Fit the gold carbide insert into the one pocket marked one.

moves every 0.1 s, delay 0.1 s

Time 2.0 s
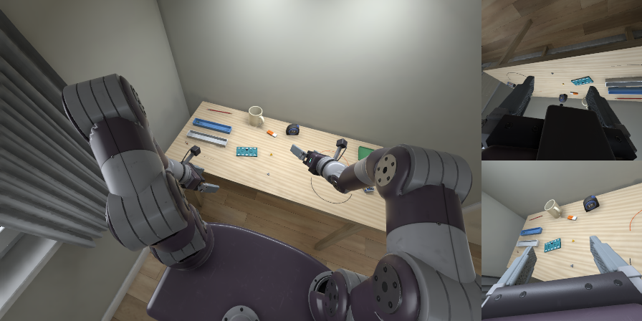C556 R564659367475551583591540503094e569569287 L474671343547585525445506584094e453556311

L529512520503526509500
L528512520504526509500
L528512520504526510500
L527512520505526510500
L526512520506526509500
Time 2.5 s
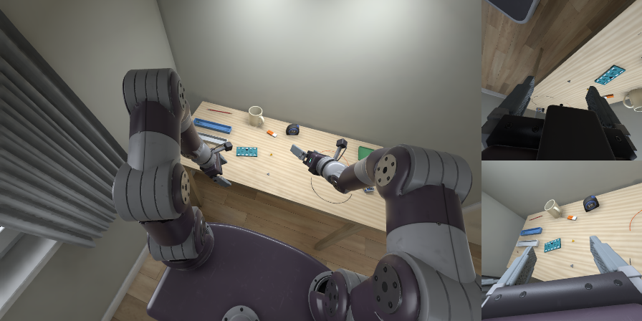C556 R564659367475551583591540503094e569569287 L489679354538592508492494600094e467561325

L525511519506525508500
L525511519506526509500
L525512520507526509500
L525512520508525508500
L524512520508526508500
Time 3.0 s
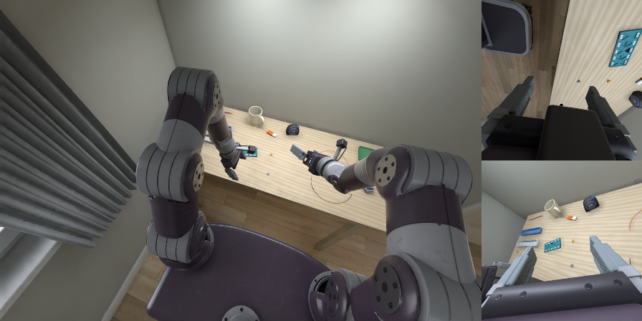C556 R564659367475551583591540503094e568569287 L503686365525597504541486590094e481567334

L523511520508526508500
L523511520509525507500
L523511519510525506500
L522511519510525506500
L522511519510525506500
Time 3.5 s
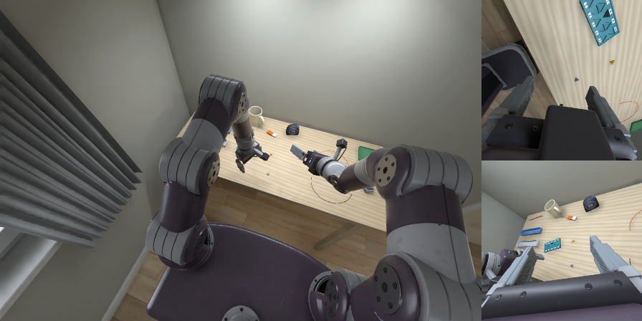C556 R564659367475551583591540503094e568569287 L515693376514599510580483557094e494575339

L522511518510525506500
L522511518511526505500
L521511518511525504500
L520511517511525504500
L520511517512525504500
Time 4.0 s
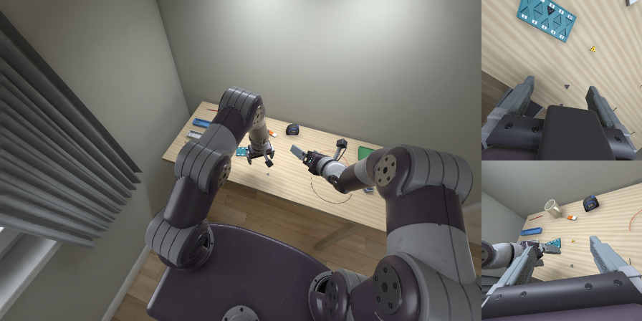C556 R564659367475551583591540503094e568569287 L527700386512597523598486510094e502585340

L520511516512525503500
L520511516512525502500
L519510515512524502500
L516508512510521501500
L512506510508517501500
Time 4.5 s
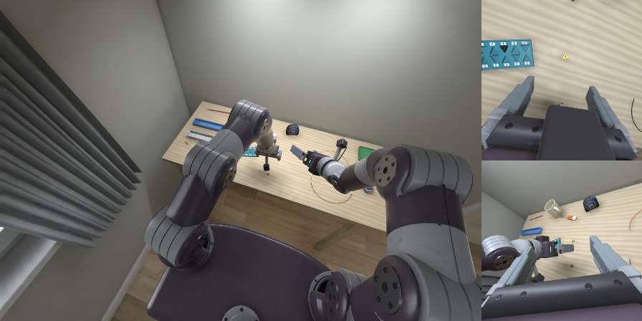C556 R564659367475550583591540503094e568569287 L538706394520591535593494464094e507595341

L505502506505509500500
L501500502
hold
hold
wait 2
L499499498
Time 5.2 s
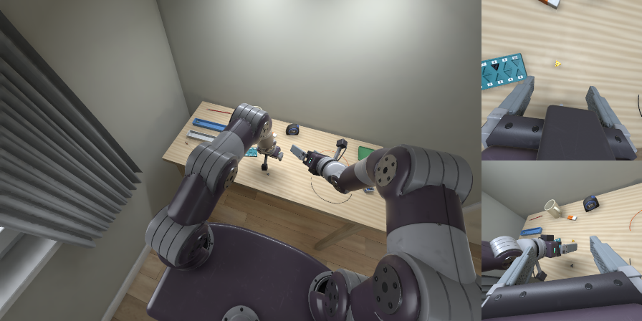C556 R564659367475550583591540503094e568569287 L539707396523590537590495456094e507597342

L498498497
hold
hold
hold
L502501504500500501484
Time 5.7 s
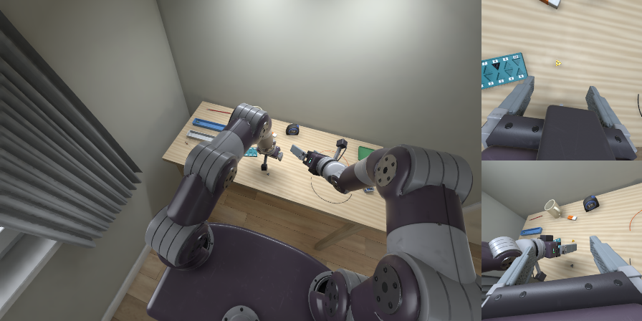C556 R564659367475550583591540503094e568569287 L539706396523590537590495456094e506596341

L502503508499500501500
L501504508499499501500
L502504508498499501500
L503503508
L505507511497500501477
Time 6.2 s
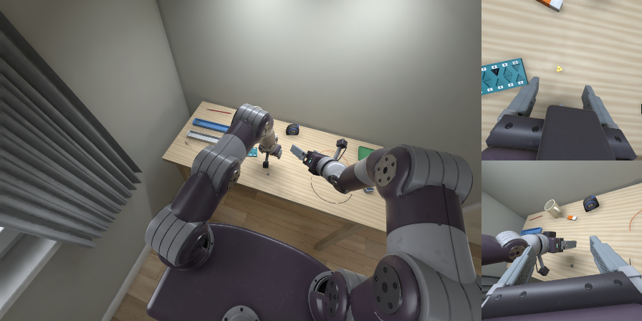C556 R564659367475550583591540503094e568569286 L541709400520591535590497458078e508600344

L507513518495499502500
L507517519496498502481
L504518516500498502500
L502515511503498502494
L502508506504499501500
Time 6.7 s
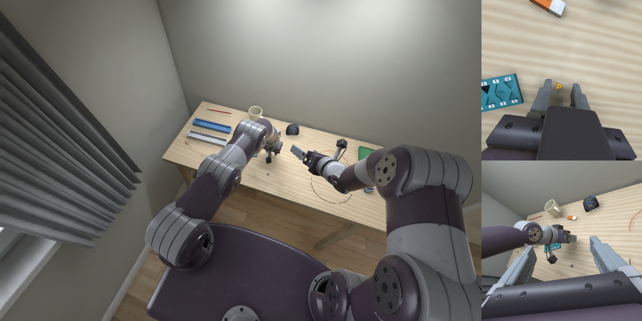C556 R564659366475551582591540503094e568569286 L543718409515593532592499460030e508617345

L501504502
hold
hold
hold
L499500499501499500500
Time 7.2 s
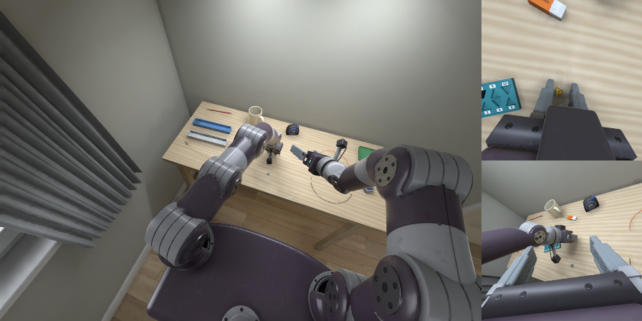C556 R564659367475550583591540503094e568569286 L544719410515593534592500461030e509619345

L499501500
L499502500
L499503500
L500503499
L500502499
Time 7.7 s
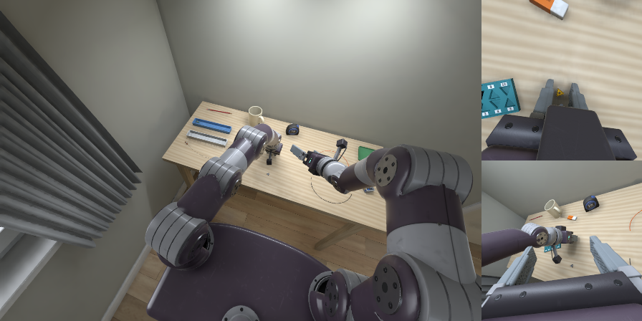C556 R564659367475550583591540503094e568569286 L544721410515593535592500462030e509621345

L499502499
L499502499
L499499499
hold
hold
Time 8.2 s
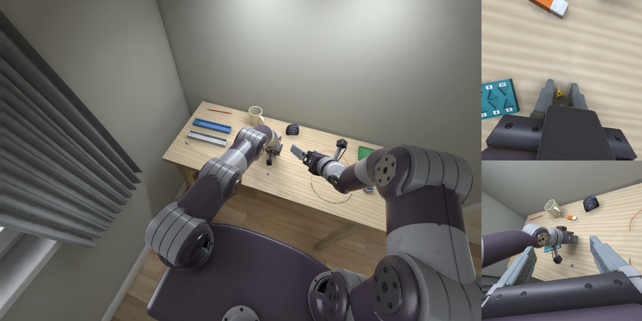C556 R564659367475550583591540503094e568569287 L544721410515593535592500461030e509622345

hold
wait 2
L500498499500500501494
L500497499500499501488
L500497499
hold
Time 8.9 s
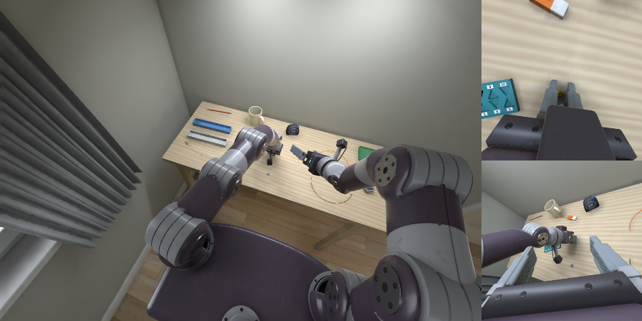C556 R564659367475550583591540503094e568569286 L544721410513593535593501462018e509622345

hold
L499499499500500499492
hold
hold
hold
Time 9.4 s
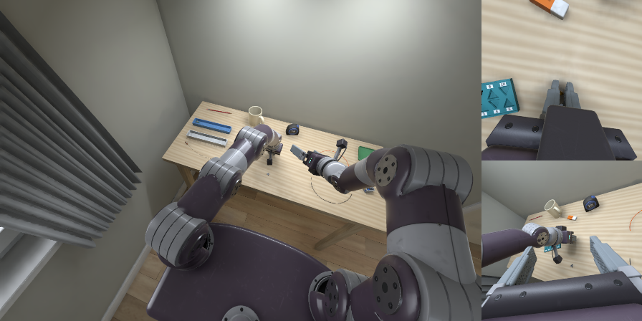C556 R564659367475550583591540503094e568569286 L544721410514593535593500462012e509621345

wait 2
L494491499500502500500
L486484499500504500500
L476483500500504500500
L467487500500503501500
L462491501500503501500
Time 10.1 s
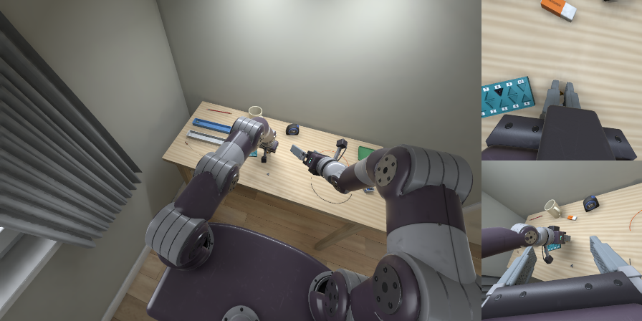C556 R564659367475550583591540503094e568569287 L534715410516593534590500457012e504611348

L461494501500503500500
L460497500500503500500
L460498500500503500500
L460500500500503501500
L462501500500503501500
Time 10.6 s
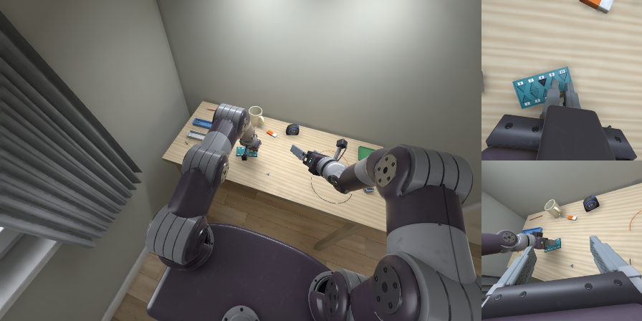C556 R564659367475550583591540503094e568569286 L513714411518593533588500452012e491604352

L466503499500503500500
L472505498500503500500
L481506498500503501500
L489506498500503501500
L494504498
